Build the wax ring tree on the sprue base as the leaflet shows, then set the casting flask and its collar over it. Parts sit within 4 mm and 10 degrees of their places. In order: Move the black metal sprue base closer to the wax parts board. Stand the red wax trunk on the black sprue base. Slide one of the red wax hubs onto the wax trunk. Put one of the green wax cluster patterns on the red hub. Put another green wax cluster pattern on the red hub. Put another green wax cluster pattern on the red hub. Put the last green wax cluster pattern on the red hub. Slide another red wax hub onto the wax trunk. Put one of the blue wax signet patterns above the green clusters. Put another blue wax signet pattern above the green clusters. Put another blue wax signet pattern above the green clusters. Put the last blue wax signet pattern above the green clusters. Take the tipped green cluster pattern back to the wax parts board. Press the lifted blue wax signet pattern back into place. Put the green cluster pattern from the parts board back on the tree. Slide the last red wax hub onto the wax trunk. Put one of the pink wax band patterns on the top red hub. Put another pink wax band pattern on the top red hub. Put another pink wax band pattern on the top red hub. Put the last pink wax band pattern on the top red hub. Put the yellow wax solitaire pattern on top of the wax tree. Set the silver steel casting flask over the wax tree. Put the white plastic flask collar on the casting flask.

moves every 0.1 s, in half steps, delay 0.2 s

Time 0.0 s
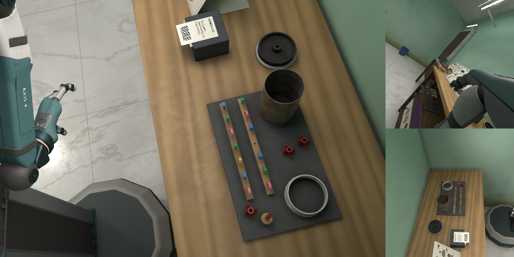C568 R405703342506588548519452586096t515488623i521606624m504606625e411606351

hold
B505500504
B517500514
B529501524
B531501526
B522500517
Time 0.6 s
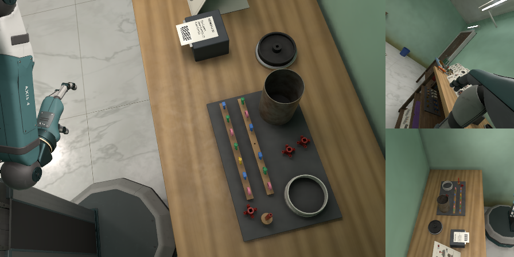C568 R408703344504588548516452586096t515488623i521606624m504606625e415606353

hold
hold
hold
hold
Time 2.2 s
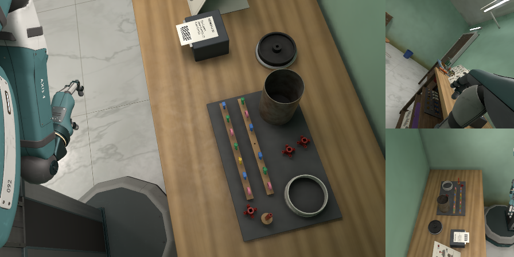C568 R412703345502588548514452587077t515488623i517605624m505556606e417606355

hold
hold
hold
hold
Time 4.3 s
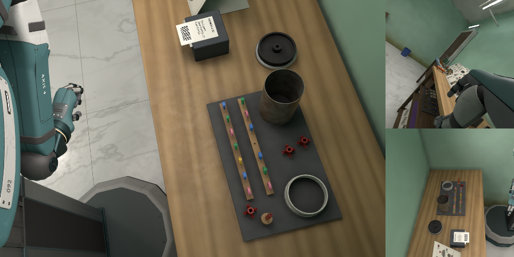C568 R414701346504588547516453587026t515517624i516573625m506544574e420603356

Rt500499500
R502500506t500498500
R506504525
R517504545500504500500
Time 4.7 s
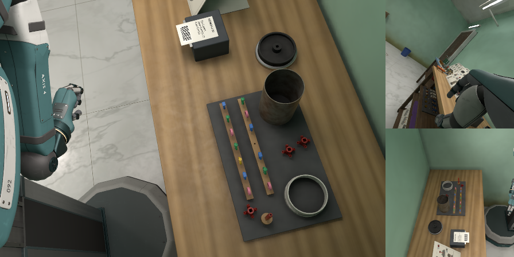C568 R415701348504588547516453587027t515518624i515576626m506544574e420602356

R536502563498508500500
R557498570496514500500
R576490564494520502500
R588484555494524502500
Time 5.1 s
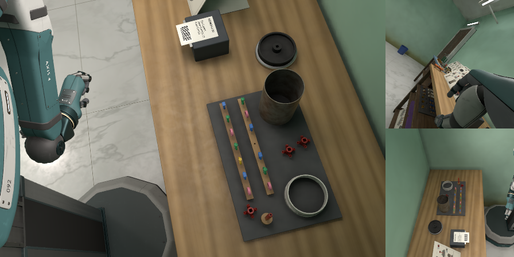C568 R422702359507589546521454586027t515518624i515576626m506544574e426594357

R597478543494524502500
R600476533494524502500
R602474528494524502500
R604474526494522502500
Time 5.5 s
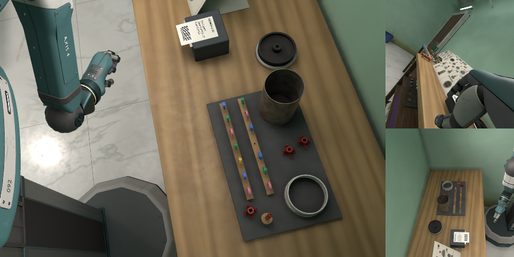C568 R442698370513591540537458583027t515518624i515576626m506544574e440580354

R605474522492520501500
R605474522492520503500
R605474524492518503500
R605474524490516503500
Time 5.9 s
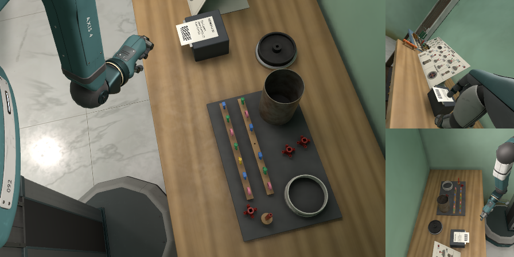C568 R464692375517593533551463578027t515518624i515576626m506544574e452567347

R604474526490514505500
R606474528490514505500
R606476530489512507500
R604478532489512507500
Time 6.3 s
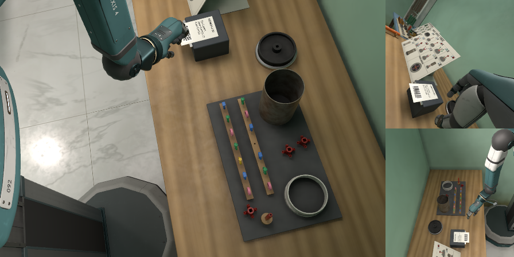C568 R486687381516596524560471574027t515518624i515576626m506544574e459557340

R604476534489510507500
R604476532487508509500
R602474532487508509500
R602472528489508509500
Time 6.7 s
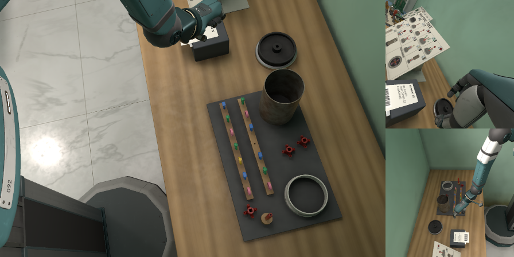C568 R508683389512598514567481571027t515518624i515576626m506544574e464554335

R604472526489508509500
R605472524491508509500
R603472522491508507500
R595474521493506508500
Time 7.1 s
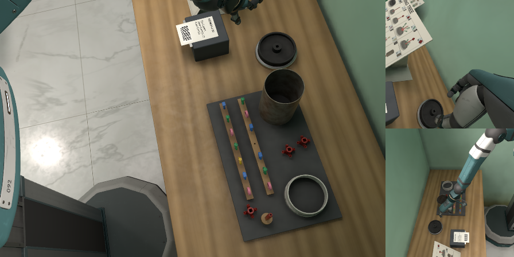C568 R530677395505600506573492568027t515518624i515576626m506544574e468558331

R583480518494506506500
R567486517496504504500
R547494515
R527500510500502500500
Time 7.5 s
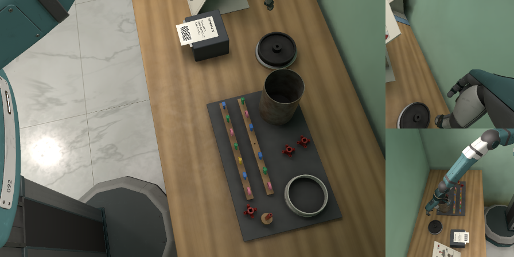C568 R549672400500600500576500565027t515518624i515576626m506544574e473571330

hold
hold
hold
hold
